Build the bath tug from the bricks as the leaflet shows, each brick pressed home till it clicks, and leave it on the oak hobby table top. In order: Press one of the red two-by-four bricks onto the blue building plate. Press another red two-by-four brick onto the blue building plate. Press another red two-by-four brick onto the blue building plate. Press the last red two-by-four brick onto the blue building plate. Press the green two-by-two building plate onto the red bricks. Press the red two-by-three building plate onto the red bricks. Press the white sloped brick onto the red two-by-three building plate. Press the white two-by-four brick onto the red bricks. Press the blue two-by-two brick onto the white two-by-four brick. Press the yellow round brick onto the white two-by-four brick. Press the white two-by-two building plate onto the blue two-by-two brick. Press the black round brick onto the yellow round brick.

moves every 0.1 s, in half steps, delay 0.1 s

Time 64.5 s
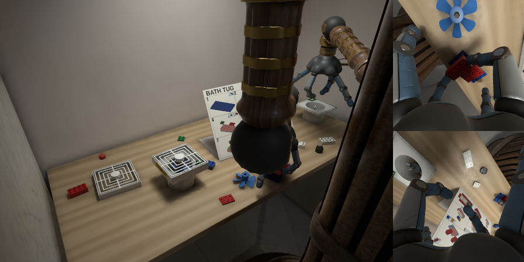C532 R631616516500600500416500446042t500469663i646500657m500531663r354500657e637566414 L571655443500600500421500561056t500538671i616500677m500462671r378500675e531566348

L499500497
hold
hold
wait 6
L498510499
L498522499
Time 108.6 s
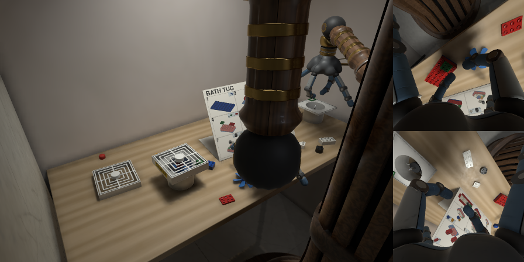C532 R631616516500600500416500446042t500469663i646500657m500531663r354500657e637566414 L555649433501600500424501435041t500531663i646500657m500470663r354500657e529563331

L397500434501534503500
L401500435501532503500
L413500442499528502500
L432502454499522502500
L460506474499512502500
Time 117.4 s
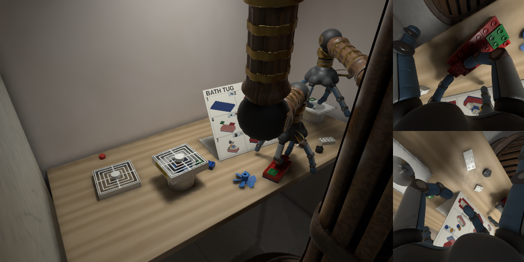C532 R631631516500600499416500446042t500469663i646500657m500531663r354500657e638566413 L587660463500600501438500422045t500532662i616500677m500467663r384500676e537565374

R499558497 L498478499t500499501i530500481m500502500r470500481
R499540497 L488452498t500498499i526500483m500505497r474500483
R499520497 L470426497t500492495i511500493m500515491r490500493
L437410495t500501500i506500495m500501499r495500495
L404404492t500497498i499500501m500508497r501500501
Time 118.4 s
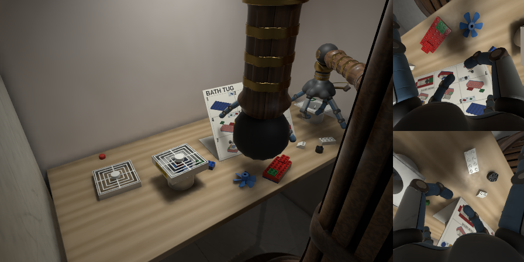C532 R631641516500600499416500446042t500469663i646500657m500531663r354500657e638566413 L547623461501600501437501422040t500531662i645500658m500471662r355500658e532567358

L375488492
L373500491
L375506492
L382522491
L395534493
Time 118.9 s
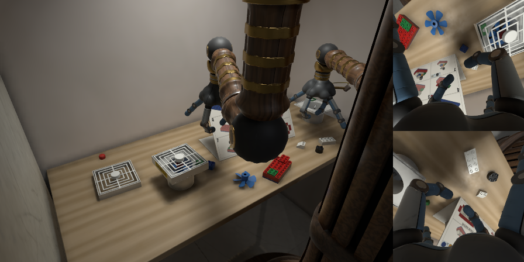C532 R631641516500600500416500446042t500469663i646500657m500531663r354500657e638566412 L513623459500600500437500422041t500531663i646500658m500470662r354500658e531567358

L426532494
L459520496
L484508496
hold
hold
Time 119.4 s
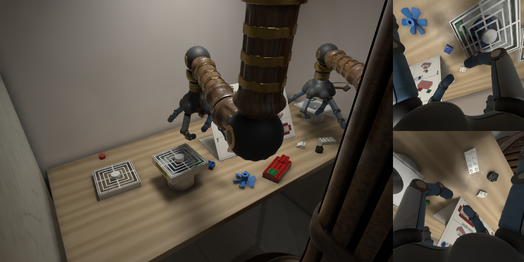C532 R631641516500600500416500446042t500469663i646500657m500531663r354500657e638566412 L502628459500600500438500422041t500531663i646500658m500470662r354500658e530567359

L501500498500500500500
B499500500
B492496500
B478488501
B466481502
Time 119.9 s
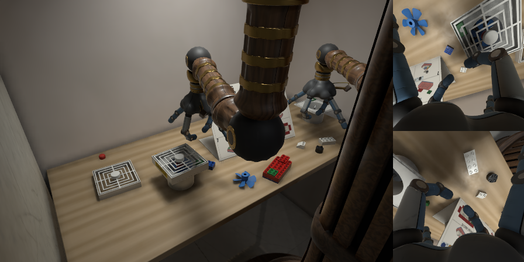C532 R636641513501600499416500446042t500469663i646500657m500531663r354500657e642566410 L506629456501600499438500422041t500531663i646500658m500470662r354500658e534567356

B461479502
L512494495 B465481501
B475486501
hold
hold
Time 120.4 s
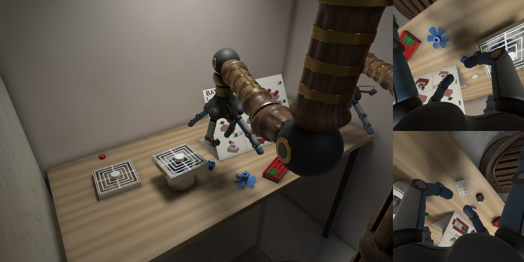C532 R652641505499600500416499445042t500469663i646500657m500531663r354500657e658566402 L523627446499600500438499422041t500531663i646500657m500470662r354500658e550567348

hold
hold
hold
hold
hold
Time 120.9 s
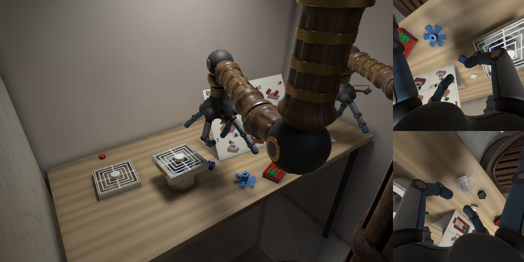C532 R649641506500600500416500445042t500469663i646500657m500531663r354500657e657566402 L520628448500600500438500421041t500531663i646500657m500470662r354500658e549567348

hold
hold
hold
R497490489498498499500
R496484473494494494500
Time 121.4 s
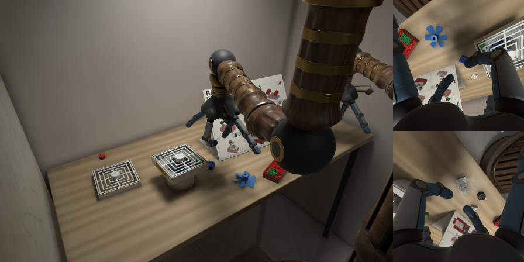C532 R649640506500600499417500445042t500469663i646500657m500531663r354500657e657566402 L520629448500600499438500421041t500531663i646500657m500470662r354500658e549567348

R491488450485488490500
R484496425479482484500
R480498412475480479500
R478500406473478478500
R480500416477480479500
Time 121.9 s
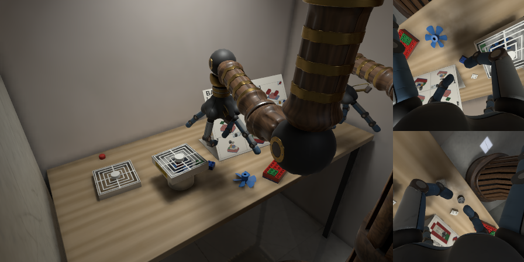C532 R645639485517597482427500432042t500469663i646500657m500531663r354500657e660565398 L521628448500600500438500421041t500531663i646500657m500470662r354500658e549567348

R484502430482484483500
R490504456488490489500
R497508480494496494500
R498512495
R498514499
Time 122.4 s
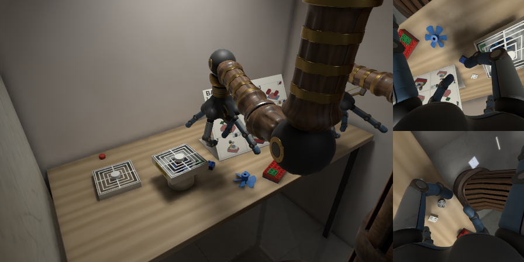C532 R643641475528593475433501426042t500469663i646500657m500531663r354500657e661565396 L521628448500600500438500421041t500531663i646500657m500470662r354500658e549567348

R501510498
hold
hold
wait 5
R503498499
hold
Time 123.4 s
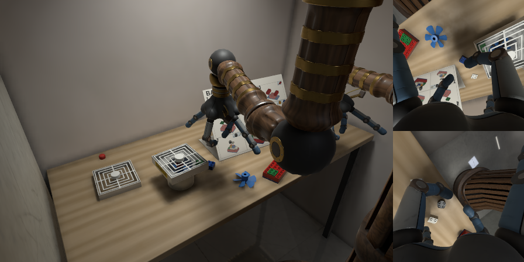C532 R643642475528593475433500426042t500469663i646500657m500531663r354500657e661565396 L521629448500600500438500421041t500531663i646500657m500470662r354500658e549567348

R501500498
hold
hold
hold
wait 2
R495502484
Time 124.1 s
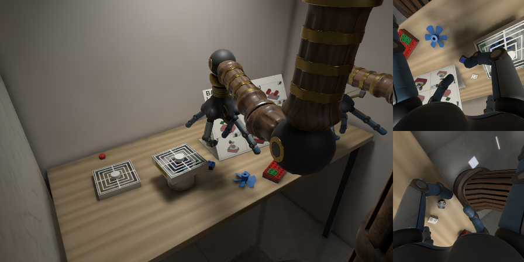C532 R644642475528593475433500426042t500469663i646500657m500531663r354500657e661565396 L521628448500600500438500421041t500531663i646500657m500470662r354500658e549567348

R493510471
R492524468
R492536473499498502500
R496532482
R499520493500500500500
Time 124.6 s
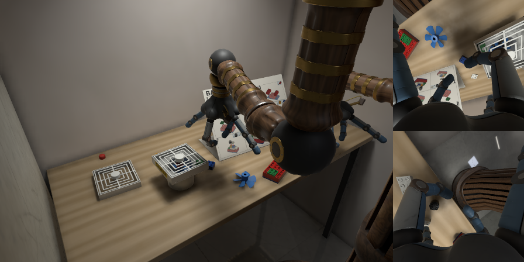C532 R642649469528593475433500425042t500469663i646500657m500531663r354500657e663564393 L521628448500600500438500421041t500531663i646500657m500470662r354500658e549567348

R501512498
R500508500
hold
R502504496498502499500
R501502498498506499500
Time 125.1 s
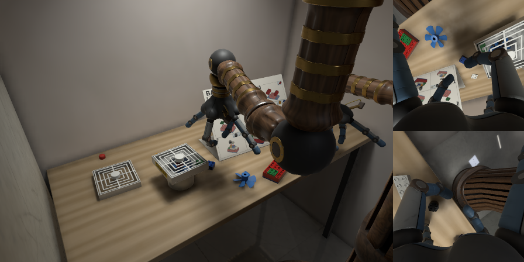C532 R642651469527593476433500426042t500469663i646500657m500531663r354500657e663564392 L521629448500600500438500421041t500531663i646500657m500470662r354500658e549567348

R500502500497510496500
R499502502497524496500
R498502504496538498500r501498501
R497500510496546498500
R493500517497550496500r503498503
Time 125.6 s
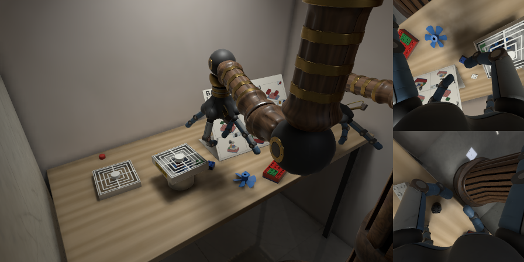C532 R640651470519593470416499445042t500469663i646500657m500531663r352500656e660565395 L520629448500600500438500421041t500531663i646500657m500470662r354500658e549567348

R489500519497548496500
R489500519496542498500
R493502512496530498500r501499501
R496500507496518498500r500499500
R501498503
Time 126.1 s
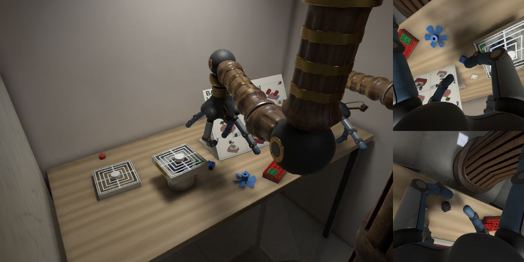C532 R637651474509593465403500475042t500469663i646500657m500531663r353500656e656566400 L520629448500600500438500421041t500531663i646500657m500470662r354500658e549567348

R503496499
R501492498
R501486498
R501482498r503500502
R501480498r502501501
